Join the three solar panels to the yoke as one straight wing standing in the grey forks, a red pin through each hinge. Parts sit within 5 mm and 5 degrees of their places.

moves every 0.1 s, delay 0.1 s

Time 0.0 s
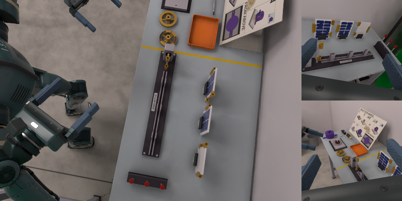C577 R462645288560523576580477444110e447690203 L471682357572528437437490423110e396721431

hold
R500497500 L500497500
R500491500e500491500 L500491500e500491500
R500482500e500482500 L500482500e500482500
R499476500e500476500 L500476500e501477500
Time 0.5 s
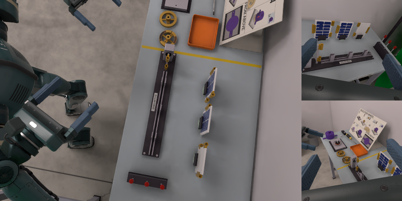C577 R462642288560523576580477444110e448689203 L471679357572528437437489423110e396719431

R500474500e502474501 L500474500e503475501
R500477500e501477501 L500477500e502477501
R500480500e500480500 L500480500e500480500
R500485500e498485499 L500485500e496484499
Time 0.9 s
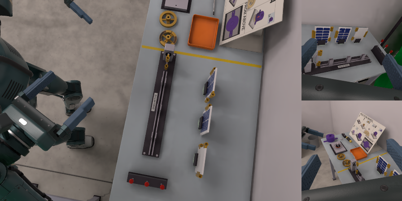C577 R462632288560524576580477444110e448678203 L471669357572528437437489423110e397709432

Re497493498 Le495491499
R500499500
L500500500
L500499500
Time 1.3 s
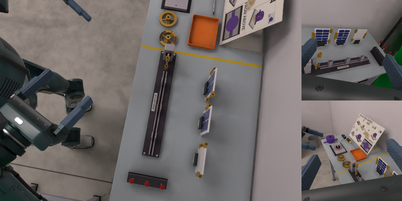C577 R462629288560523576580476444110e447674202 L471666357572528437437489423110e396704431

R500499500
B501500499
B506504493
B517510482
B530517470
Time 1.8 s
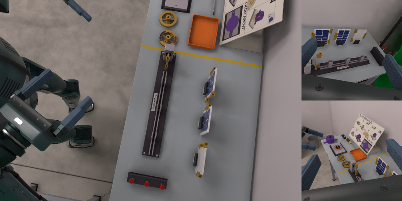C577 R463629288561523575579476443110e448674203 L473665357571528436436490424110e402704433

B541522459
B549526452
B554528447
B554528446
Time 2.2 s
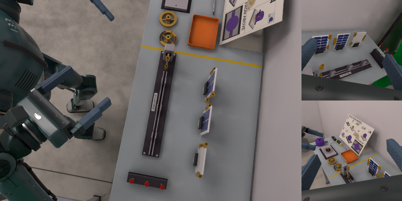C577 R477629288570523567571476434110e451674206 L495666355563528427427490433110e437704440

B550527449
B543523456
B535519464
B523513476
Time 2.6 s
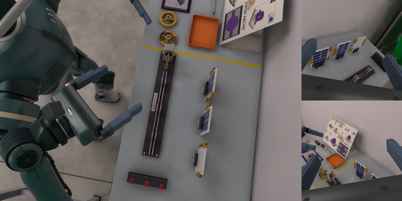C577 R491629287579524557562477425110e454674208 L519666351552528420418489443110e466704442

B510506489
hold
hold
hold
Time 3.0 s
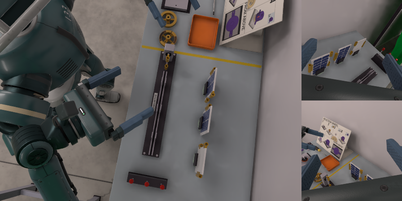C577 R496629286581524554558476422110e455674209 L526666348549528417416489447110e478704442

hold
hold
hold
R509512504499498502495
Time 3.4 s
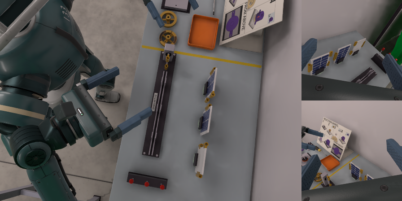C577 R495629286581523554558476422110e455674208 L525666348549528417416489447110e477704442

R520526510497495504489
R529536514496493505500
R533540515496491506493
R534542515496491507500
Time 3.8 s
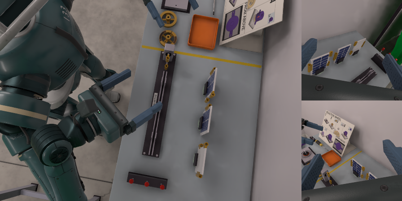C577 R504641290575531559566477428095e457684212 L526666348549528417416489447110e477704442

R533543516495491507493
R533544516495491506500
R534544516495492506493
R533543515495492507500
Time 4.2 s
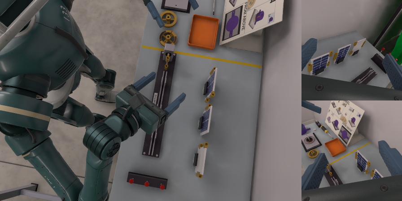C577 R519659297563542566577480440081e460693218 L526666348549528417416490447110e477704442

R533543515495491507494
R533543515496491507500
R533543515496492506493
R533542515495492506500
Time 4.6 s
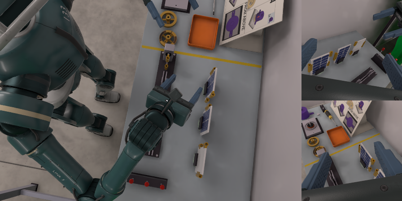C577 R531675303550551570585484450072e464697223 L525666348549528418416490447110e477704442

R533542515495491507493
R533542515495491507500
R533542515495491506493
R533542515496492506500
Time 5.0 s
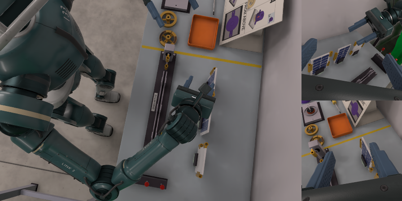C577 R545694309535560572592490463058e472699233 L526666348549528418416490447110e477704442

R532541514496492506496
R529537513496493506500
R526531511496494505497
R519523509497495504500
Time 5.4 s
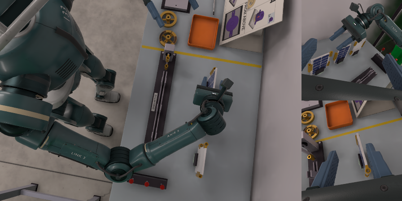C577 R560714316518568571597498477044e484695251 L526666348549528418416490447110e477704442

R514516506498496502500
R508508503
R503502500499500500500
hold
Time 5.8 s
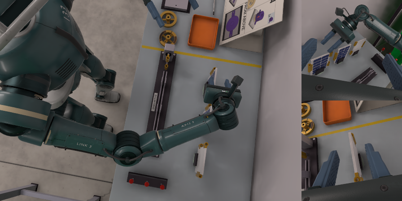C577 R565720318513570571598500482044e487692257 L526666348549528417416490447110e477704442

hold
R500514506500501500492
R500528511500501501483
R500533513
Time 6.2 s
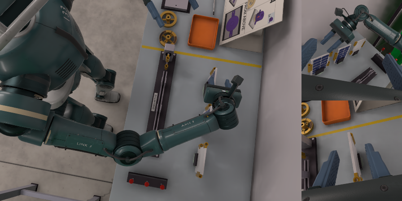C577 R565721319513570570598500481043e487693258 L525666348549528417416490447110e477704442

R500530512500500500484
R500526509
R500519506
R500511503
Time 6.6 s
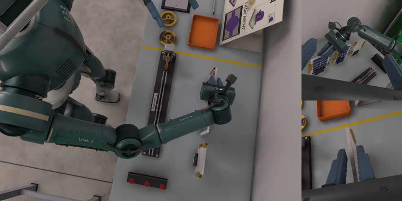C577 R565735324513570570598501481017e486697264 L526666348549528417416489447110e477704442

hold
hold
R500500500499500500483
hold
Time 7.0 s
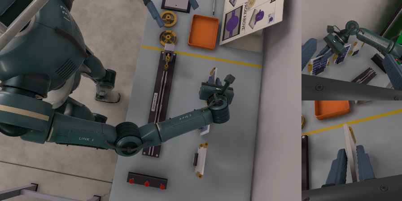C577 R565737324513570570598500481017e486697264 L525666348549528417416490447110e477704442

hold
hold
hold
hold
